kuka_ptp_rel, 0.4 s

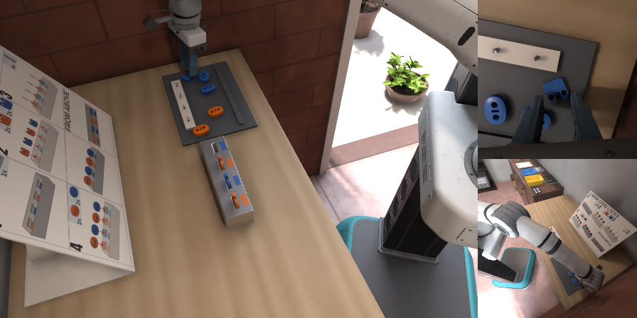R joints 113 67 52 6 59 -75, -205 -682 39, 7 -7 -99, -66 -75 0, 29. Torso joints 501. Base. Camera 542 -318 664, -60 -20 -78, -26 97 -5

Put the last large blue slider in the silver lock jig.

PTP_REL {A1 -0.17, A2 1.30, A3 -2.58, A4 -0.38, A5 2.36, A6 -13.35}
